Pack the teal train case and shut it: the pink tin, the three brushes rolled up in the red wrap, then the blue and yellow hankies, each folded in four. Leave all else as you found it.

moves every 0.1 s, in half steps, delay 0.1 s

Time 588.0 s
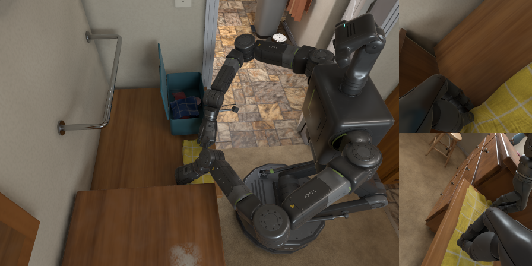C553 R522747419487599503497502400000t513548622i521547625m504548626r488547622l473549609e563680508 L500749374507600501600493505000t514463625i522449626m503451626r487453622l472451609e562682308

R500492500502498497500i501504501
Rt500495500i501500500m499502500
Rt500497500i501499500m499501500
Rt500498500
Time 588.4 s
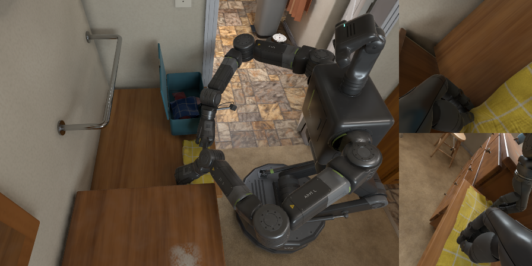C553 R522745419490599505499505400000t513548622i522551626m503549625r488551622l473553609e562678506 L500749374507600501600493505000t514463625i522449626m503451626r487453622l472451609e562682308

R498496499500506500500t500495501i501502501m499504502r499503500l499502500
R491490499498514499500t499484502i501512502m498513503r499508501l498510501
R485482497498524499500t499472502i502522502m499526504r500518501l499521501
R481476496498534499500t500472501i501523501m500520500r501520500l500518500
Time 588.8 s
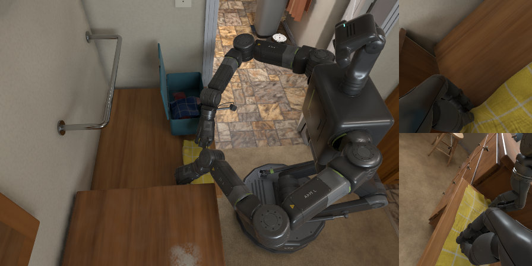C553 R521745419491599505495505400000t513543622i524552626m502554627r487554622l472556610e562678506 L500749374507600501600493505000t514463625i522449626m503451626r487453622l472451609e562682308

R481476496498538496500t501482500i499518498m501515498r501515499l501512499e495478497
R479478495498540496500t501492500i498511498m502507497r500509499l501508499e493478496
R477480494497540498500i498504499r500506499e493482493
R477484494498538499500t501500501m501501500
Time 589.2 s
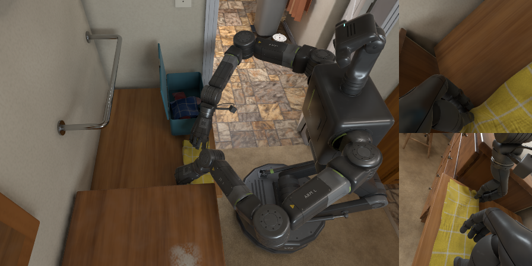C553 R516740418495600506470504405044t513517623i523576626m502576626r488573622l472575610e561674506 L500749374507600501600493505000t514463625i522449626m503451626r487453622l472451609e562682308

R479488495498536499500i499499500r500502500
R479496495498534499500i499499499
R479498495497534501500t501501500i499499499m501499499
R476500496499534502500t501501500
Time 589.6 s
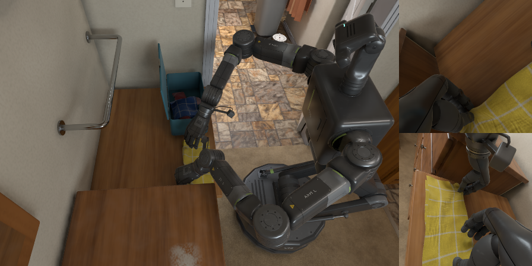C553 R512738417497600505446503416045t514516624i522577626m503577626r488577622l472578610e560673504 L500749374507600501600493505000t514463625i522449626m503451626r487453622l472451609e562682308

R477502494499534502500
R477504494498534503500
R479504495496534502500
R479502495497534501500
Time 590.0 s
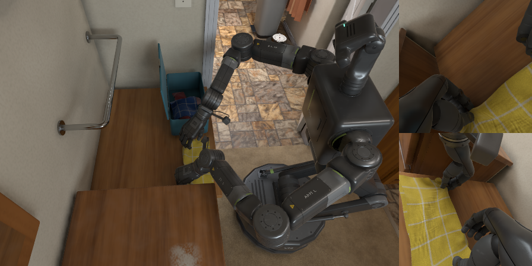C553 R506739416498600505427502431044t515517624i521576625m504576625r488577622l472578610e558675501 L500749374507600501600493505000t514463625i522449626m503451626r487453622l472451609e562682308

R479502495499530502500
R482504495499526502500e490504479
R486502495499522502500
R489500498499520502500
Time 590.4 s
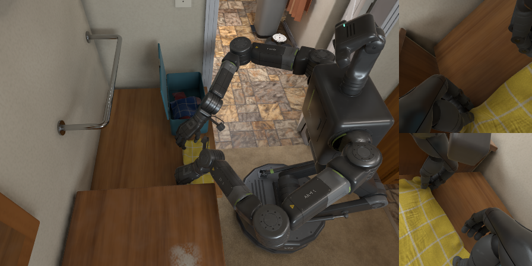C553 R502740415498600503414500449044t515517624i521576625m504576625r488577622l472578610e557677497 L500749374507600501600493505000t514463625i522449626m503451626r487453622l472451609e562682308

R494500498499514502500
hold
hold
hold
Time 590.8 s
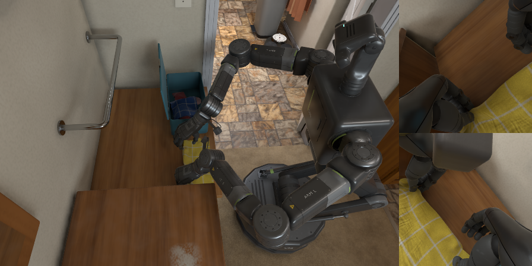C553 R500741414498600503409499458044t515517624i521576625m504576625r488577622l472578610e556678495 L500749374507600501600493505000t514463625i522449626m503451626r487453622l472451609e562682308

R498504503500502500500t500501500i500499500r500497500l500498500
R496510507500506500500t501508500i499496500m500498500
R496514507500508500500t500502500i500498500r500498500l500499500
R494516508502510501500t500506500i500497500r500499500l500499500
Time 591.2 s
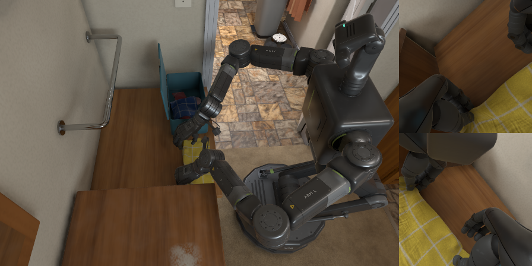C553 R499742415498600503408499460039t515521624i521574625m504575625r488575622l472577610e556678494 L500749374507600501600493505000t514463625i522449626m503451626r487453622l472451609e562682308

R496518507502508501500t501513497i500492498m500495499
R498520506500506500500t500499500i500499500m500499500
R499518504500504500500i500502500
R501518503
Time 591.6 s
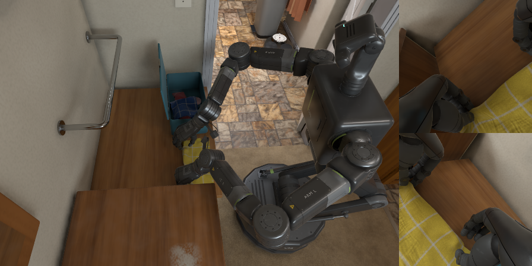C553 R498747416498600504406499465029t516527623i521570625m504572625r488574622l472576610e556681494 L500749374507600501600493505000t514463625i522449626m503451626r487453622l472451609e562682308

R502516501
R502516501
R502512501
R503510502
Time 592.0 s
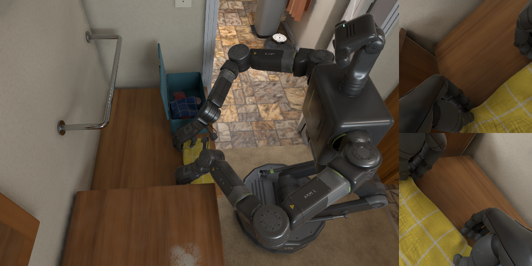C553 R498750417498600504406500466037t515521624i521573625m504573625r488574622l472576610e556683493 L500749374507600501600493505000t514463625i522449626m503451626r487453622l472451609e562682308

R502504501
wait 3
R502498501
R502500501
R502502501
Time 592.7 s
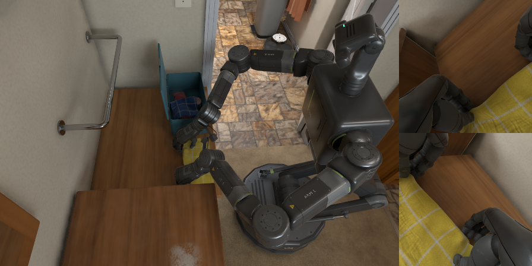C553 R498752417498600504406499466037t515521624i521573625m504573625r488574622l472576610e556684493 L500749374507600501600493505000t514463625i522449626m503451626r487453622l472451609e562682308

R502502501
R503502499
R503502499
R502502501
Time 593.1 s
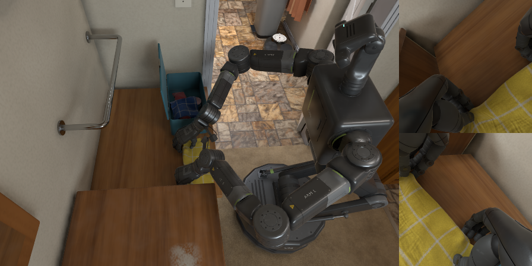C553 R498752417498600504406499466037t515521624i521573625m504573625r488574622l472576610e556685493 L500749374507600501600493505000t514463625i522449626m503451626r487453622l472451609e562682308

hold
R502502501
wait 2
Rt500504500i500496500m500496500r500495500l500496500
R500502500
R497502501500500500500t500504500m500496500r500495500l500496500
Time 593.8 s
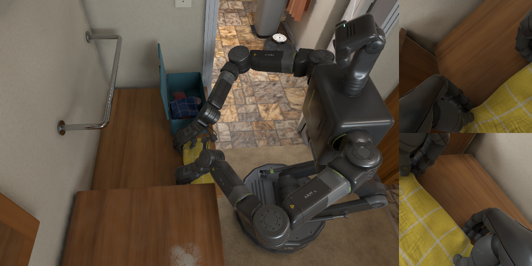C553 R498753417498600504406500466037t515521624i521573625m504572625r488573622l472575610e556685493 L500749374507600501600493505000t514463625i522449626m503451626r487453622l472451609e562682308

R496502499t500504500i500496500m500496500r500495500l500495500
R496500499t500504500m500496500r500495500l500495500
R496500499t500504500i500496500m500496500r500495500l500495500
Rt501505500i500496500m500496500r500495500l500494500
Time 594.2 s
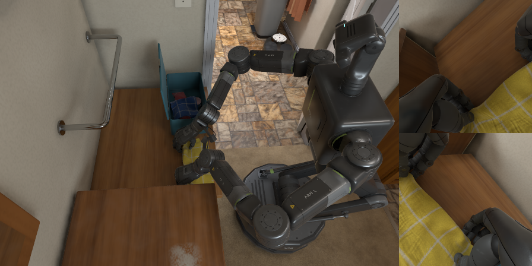C553 R497753416499600504406500466029t514524624i521567625m504567625r488566622l472569610e556685492 L500749374507600501600493505000t514463625i522449626m503451626r487453622l472451609e562682308

R497502501i500496500m500496500r500495500l500494500
R496502499t501505500i500496500m500496500r500495500l501494500
Rt500505500i500496500m500496500r500495500l501494500
R498500499t500506500i500496500m500496500r500495500l500494500
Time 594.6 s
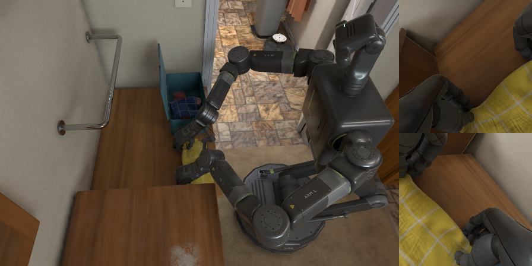C553 R496753416499600504406500466021t515527624i521563625m504562625r488560622l472562610e556685491 L500749374507600501600493505000t514463625i522449626m503451626r487453622l472451609e562682308

R497502498t500506500i500496500m500496500r500495500l500494500
Rt501506500i500496500m500496500r500495500l500494500
R500500500t501506500i500496500m500495500r500495500l500494499
Rt501507499i500496500m500495500r500495500l500494499
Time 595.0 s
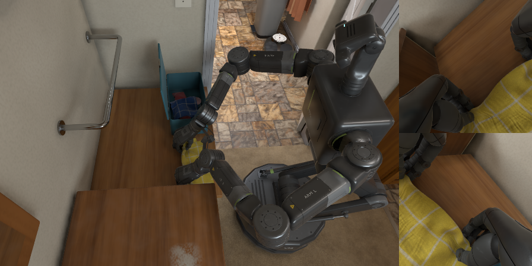C553 R495753416499600504406500466011t514532625i521558625m504557625r488554622l472555610e556685490 L500749374507600501600493505000t514463625i522449626m503451626r487453622l472451609e562682308

Rt501507499i500495500m500495500r500495500
R502502501t500507500i500495500m500495500r500496500
Ri500495500m500495500
R502502501t500501500i500494499m500495500
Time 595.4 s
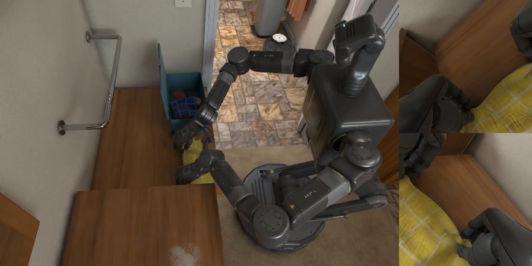C553 R495753416498600504406500466001t515537625i521554626m504552626r488548622l472549609e556685491 L500749374507600501600493505000t514463625i522449626m503451626r487453622l472451609e562682308

Rt501505499i500495499m500498499
Rt501516495i499492497m500496497
Rt503526491i498488495m500494496
Rt503532486i498485493m501492495
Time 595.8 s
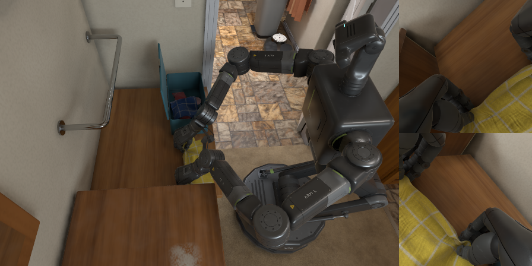C553 R495752416498600504406500466000t515537626i522552626m504550626r488547622l472549609e556685490 L500749374507600501600493505000t514463625i522449626m503451626r487453622l472451609e562682308

Rm501492496
hold
Rt503529487
R502500501 L500498500499500497500
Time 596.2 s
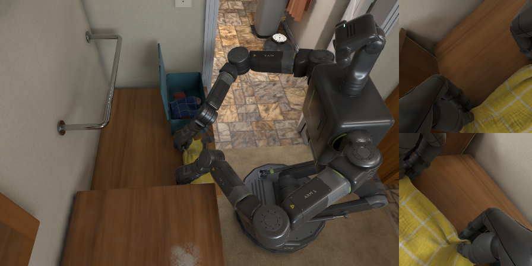C553 R495752416498600504406500466000t515540625i523552626m504551626r488547622l472549609e556685491 L500749374507600501600493505000t514463625i522449626m503451626r487453622l472451609e562682308

R500496500 L498498499499500494500
R499492502500502500500 L496496499500500490500
R496488502 L496496499500502486500
R496484502499504502500 L494496501501502484500
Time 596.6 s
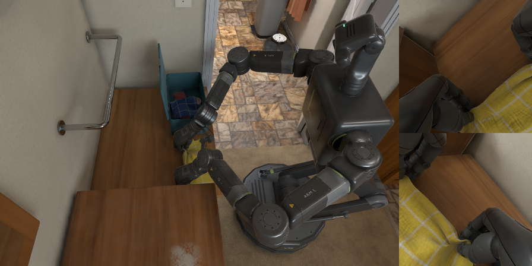C553 R495752416499600504406500466000t515540625i523552626m504551626r488547622l472549609e556685490 L500749374511599501599489505000t514463625i522449626m503451626r487453622l472451609e562682309

R496484502498504503500 L494498501500502486500
R494490501498504503500 L493498500500502486500
R492494502498506503500 L491498499500502486500
R489498502498508503500 L487498501500502486500
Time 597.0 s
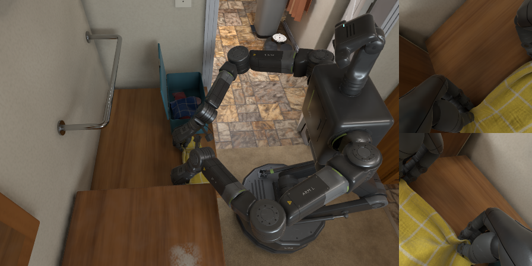C553 R494750416497600503405498469000t515540625i523552626m504551626r488547622l472549609e556684491 L498749374522598501598478503000t514463625i522449626m503451626r487453622l472451609e560681312

R488500504499510504500 L486500500499502487500
R486500503498510506500 L486500500501502488500
R487500501498508506500 L487500498500502490500
R492500502499506504500 L490498500500500493500
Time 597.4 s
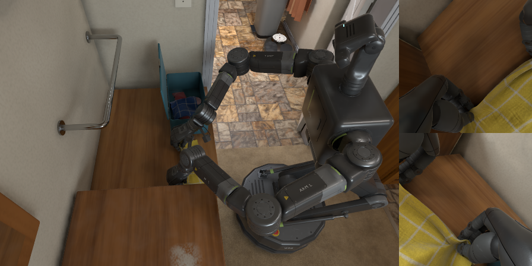C553 R491750416494600502403495475000t515540625i523552626m504551626r488547622l472549609e555685490 L496749374531595500595469502000t514463625i522449626m503451627r487453622l472451609e557681316

hold
hold
hold
R502498501t503527488i497486494l500501501 Lt504472488i497514494m501509495l500499500
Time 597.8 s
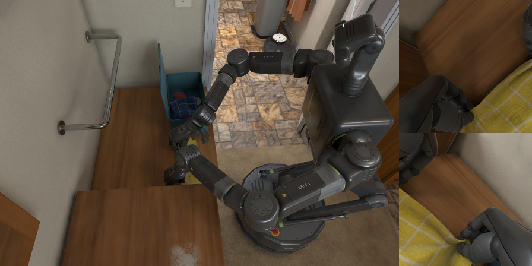C553 R489750417493600502403493478000t515540625i523552626m504551626r488547622l472549609e555686489 L494749374534594501594466502000t514463625i522449626m503451627r487453622l472451609e556681318

Rt502516493i498494497m500499497r499506500l499506501 Lt502483493i498506497m501502497r500494501l499495500
Rt501498498i498508500m500510500r499517502l499513501 Lt501499498i500494499m501489500r500487501l499485501
Rt500488500i499514501m500513500r500518500l500518500 Lt502509499i501488499m501486499r500485501l500486500
Rt500485500i499516500m500513500r501512499 Lt501511500i501487499m501488499r501490499l501487500
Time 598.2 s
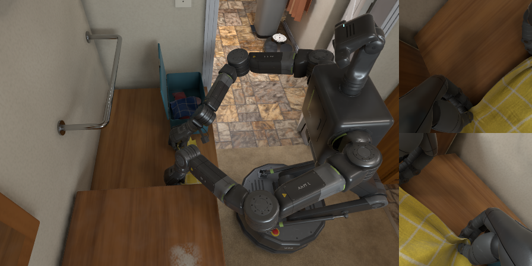C553 R489750417493600502403493478000t515541623i522556626m504556625r487558623l471557610e555686489 L494749374534594501594466502001t514461624i521445625m504445626r487445622l471442610e556681318

Ri499509499m500508500r501506499l501507499 Li500490500m500491499r500492499
Rt500495500l501503499 Li500496500m500496500l501496500
Ri500499499m500501500 Lt500501500
Ri500499500 Li500501500
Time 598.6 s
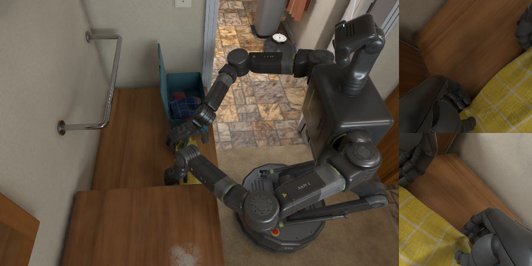C553 R489750417493600502403493478025t515527624i521567625m504566625r488567622l472568609e555686489 L494749374534594501594466502023t515472624i521434625m504434625r487435621l473433610e556681318

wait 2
R500484500500498500500t500496500i500504500m500505500r500505500l500505500 L500486500t500505500i500495500m500495500r500495500l500494500
R498470499501496498500t500493500i500508500m500508500r500508500l500508500 L500474500t500510500i500489500m500490500r500489500l500489500
R497458501499496497500t500493500 L498462499501500503500t500513500i500487500m500487500r500489500l500487500
R497456501501494496500e493470503 L500460500499502504500r500491500e499476494
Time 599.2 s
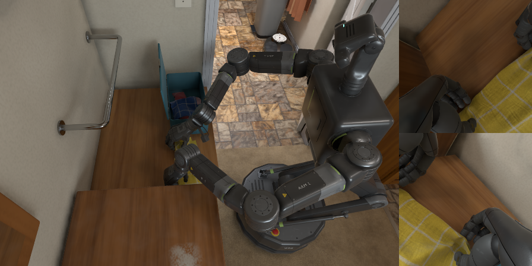C553 R489748417493600502403494476032t515524624i521570625m504570625r488571622l473573609e555685489 L494747373534594501594466502031t515476624i521430625m504430625r487429622l473427610e556680318

R497456501501492496500e494470501 L498454499499500504500
R500458500501490498500e496472502 L500450500499500504500
R503462499501488498500 L503446499499500504500
R507466497501482498500 L504442501501502506500
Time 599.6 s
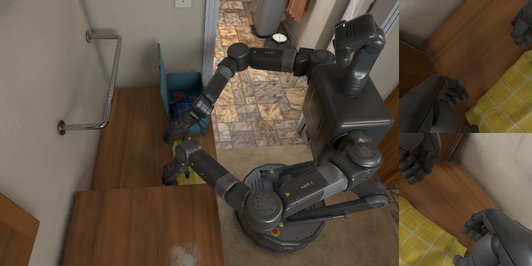C553 R488739416495600502404496471040t515520624i521574625m504574625r488575622l473577609e554679490 L493738373531595500595469502050t515485624i521421625m504421625r487421621l473419610e556675316

R511468495501476496500 L504432501501502506500
R515470496501470496500 L507428500500500507500
R518474495501466498500 L510426500500500507500
R518478495501464498500 L513430499500502507500
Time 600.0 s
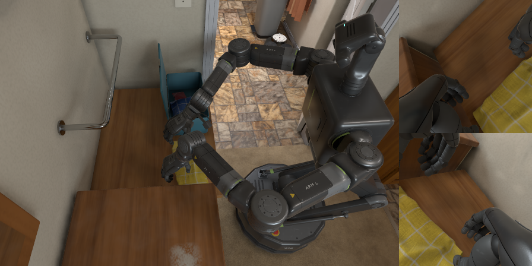C553 R490733416497600503410499456040t515519624i521574625m504574625r488575622l473577609e555675493 L494725373527596500596473501050t515486624i521421625m504420625r487420621l473419610e557669313

R519482494501464498500 L513436499500502507500
R520486492501464498500 L514442497500502507500e506470487
R521494490498466499500e501496506 L514452493500502507500
R521496487498466499500 L516458487500502507500
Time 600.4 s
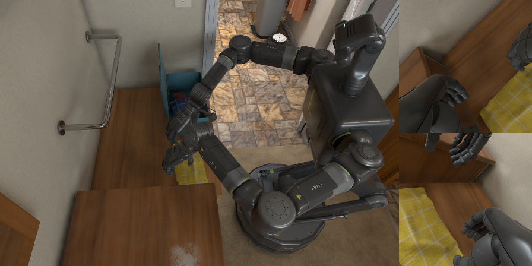C553 R494730414497600503425500434040t515519624i521574625m504574625r488575622l473577609e555673495 L496712373521598500598479500050t515486624i521421625m504420625r487420621l473419610e559664310

R523496484500466500500 L519462479500504507500
R526498479500464500500 L523466470500504507500
R527500475500466500500 L528470463500504507500
R525498474500466500500 L529472457500504507500
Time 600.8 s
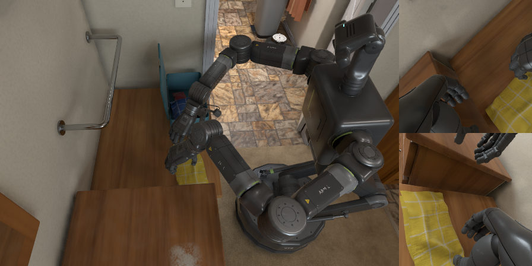C553 R498729411497600502443500418040t515519624i521574625m504574625r488575622l473577609e555673495 L499705369516599500599484498050t515486624i521421625m504420625r487420621l473419610e563660304

R525498474500466500500 L530476455500504507500
R524498472500468500500 L531480454501504506500
R522500467500466500500 L536484447501504506500
R522504464500466500500 L540488438500504507500
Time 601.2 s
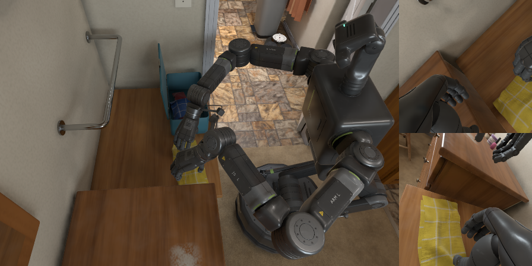C553 R503729405497600502465500406040t515519624i521574625m504574625r488575622l473577609e554676492 L505700359511599500599489495050t515486624i521421625m504420625r487420621l473419610e571660294

R522508457498466499500 L546490425500506507500
R520510453498466499500e488512453 L551490418500506507500
R520514453500468500500 L551492418500506507500
R518514456499470502500 L547492423500506507500
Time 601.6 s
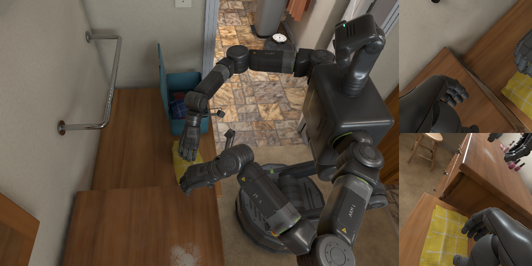C553 R507731396497600500489500401040t515519624i521574625m504574625r488575622l473577609e552679484 L514698344505600500599495491050t515486624i521421625m504420625r487420621l473419610e586661282

R516512462500476500500 L539494435501504506500
R511508473500482500500 L530494453501502506500
R507504486500490500500 L518496474501502503500
hold
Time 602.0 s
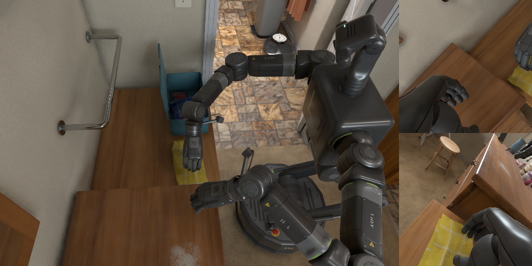C553 R510734388497600500507500400040t515519624i521574625m504574625r488575622l473577609e551681475 L522697330500600500599500488050t515486624i521421625m504420625r487420621l473419610e603663274

hold
hold
hold
hold
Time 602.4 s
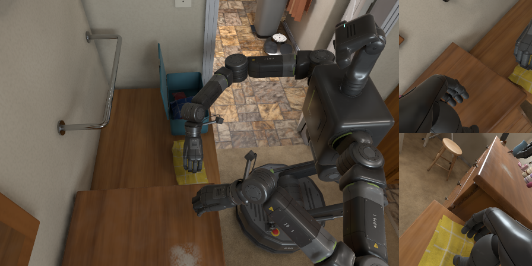C553 R510735387497600500508500400040t515519624i521574625m504574625r488575622l473577609e551682474 L522697329500600500599500487050t515486624i521421625m504420625r487420621l473419610e604663273

R501506491500496500500t500502500i500498500m500498500r500498500l500498500
R500516483500492500500t500505500i500499500m500499500
R499524473500490500500t501511498i500496499m500498499
R497528472500490500500t500502500i500499500m500499500
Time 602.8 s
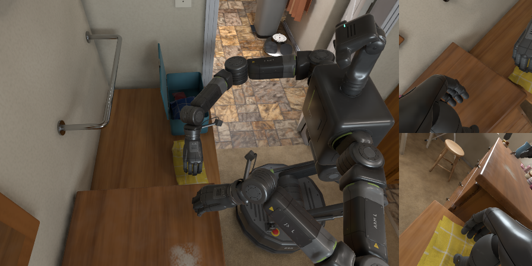C553 R510737385497600500512500401036t515522624i521573625m504573625r488573622l472575609e551683472 L522697329500600500599500488050t515486624i521421625m504420625r487420621l473419610e604663273

R499528473498492499500t500498500
R500526478499494502500
R501524484499496502500
R501524491
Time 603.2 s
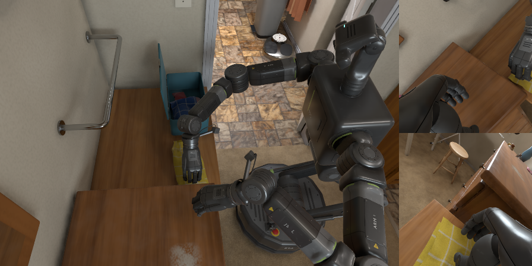C553 R509743379497600499517500402034t515523624i521572625m504572625r488573622l472575609e551686463 L522697329500600500599500488050t515486624i521421625m504420625r487420621l473419610e604663273

R500518493
R501514496
hold
hold
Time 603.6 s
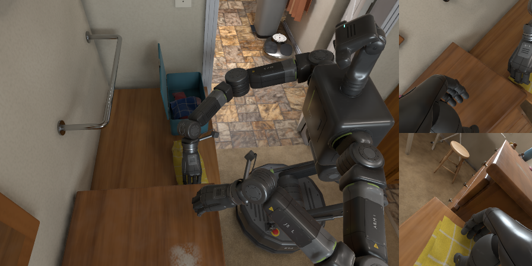C553 R509747377497600499518500402035t515522624i521572625m504572625r488573622l472575609e552689460 L522697329500600500599500487050t515486624i521421625m504420625r487420621l473419610e604663273

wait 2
R502498501
hold
R502500501
R502506501
R502510501
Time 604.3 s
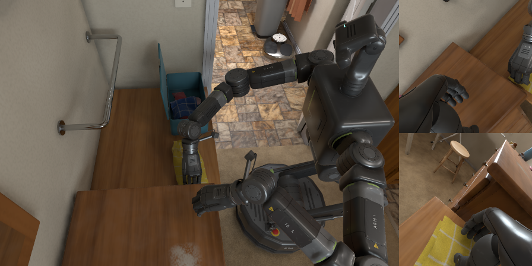C553 R509748377497600499518500402035t515522624i521572625m504572625r488573622l472575609e552689460 L522697329500600500599500487050t515486624i521421625m504420625r487420621l473419610e604663273

R502514501500502500500
R502512501
R503512502
R502508504
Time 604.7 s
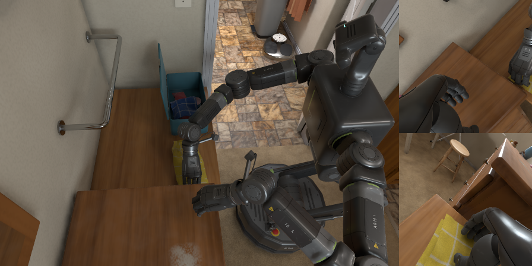C553 R509751377497600499517500401035t515522624i521572625m504572625r488573622l472575609e552691459 L522697329500600500599500487050t515486624i521421625m504420625r487420621l473419610e604663273

hold
R502498501
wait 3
R501500503
R501502503
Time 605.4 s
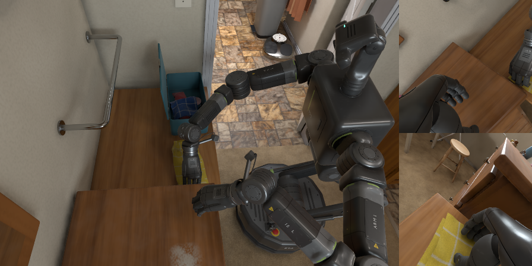C553 R509752377497600499517500401035t515522624i521572625m504572625r488573622l472575609e553692459 L522697329500600500599500487050t515486624i521421625m504420625r487420621l473419610e604663273

R502504501
R502502501
R502504501
hold
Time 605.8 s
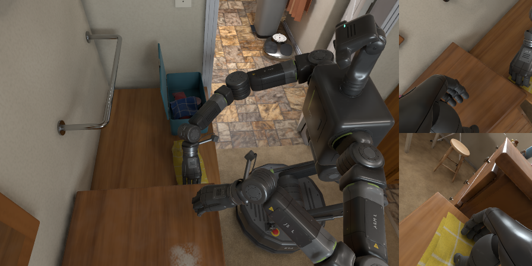C553 R509753377497600499517500401035t515522624i521572625m504572625r488573622l472575609e553692459 L522697329500600500599500487050t515486624i521421625m504420625r487420621l473419610e604663273

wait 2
Rt500500501
hold
Ri501500501
hold
Rt500499500
hold
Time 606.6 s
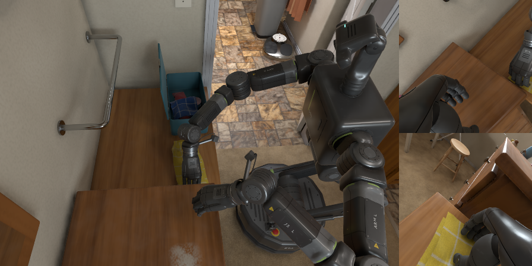C553 R509753377497600499517500401035t515522625i521571626m504572625r488573622l472575609e553692458 L522697329500600500599500487050t515486624i521421625m504420625r487420621l473419610e604663273

R503506502503500499500i500501500
R503504502t499500500
hold
R502504504
hold
Ri500502500
hold
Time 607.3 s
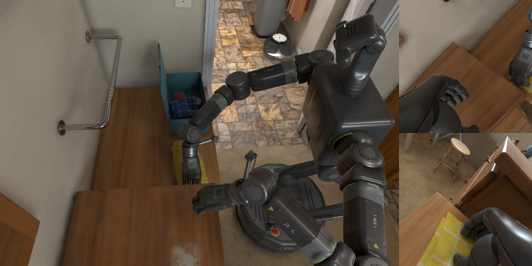C553 R509753377497600500517500401035t515522625i521572625m504572625r488573622l472575609e553692458 L522697329500600500599500487050t515486624i521421625m504420625r487420621l473419610e604663273

hold
Rt500506500i500496500m500495500r500494500l500494500
hold
Rt500506500m500495500r500494500l500494500
Rt500506499i500495500m500495500r500494500l500495500
Rt500506499m500495500r500494500l500495500
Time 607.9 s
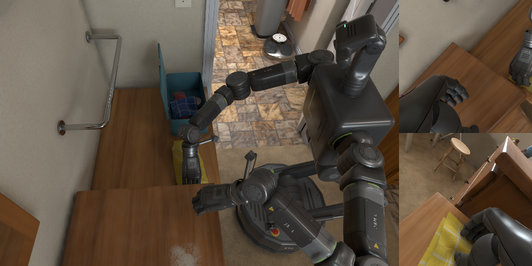C553 R509753377497600500517501401027t515526625i521568625m504567625r488566622l472568609e553692458 L522697329500600500599500487050t515486624i521421625m504420625r487420621l473419610e604663273

Ri500495500m500495500r500494500l500495500
Rt500504500i500495500m500495500r500494499l500495500
Ri500495500m500495500r500494499l500495500
R502506504t500503500i500495500m500495500r500494500l500496500
